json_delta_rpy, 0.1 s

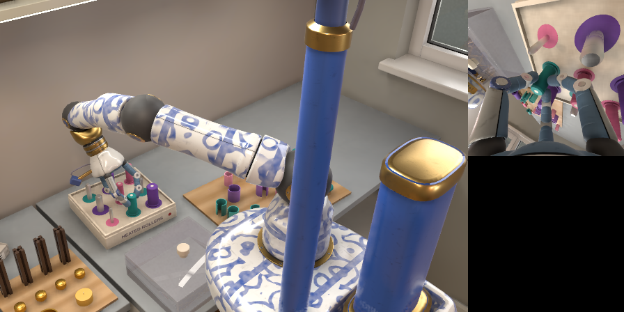R 540 101 867, -47 -18 -87, 71 -66 -25, 21, tips 0 -23 146, 10 6 143, -19 12 146. Base. Camera -419 674 1750, 58 -59 -56, -70 -71 2

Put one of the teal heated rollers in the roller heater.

{"arm": {"grip": 0.26, "thumb": {"thumb_x": 0.0, "thumb_y": -1.5, "thumb_z": 0.0}, "index": {"index_x": 4.8, "index_y": 3.4, "index_z": 1.0}, "middle": {"middle_x": -2.2, "middle_y": 1.1, "middle_z": 0.0}}}
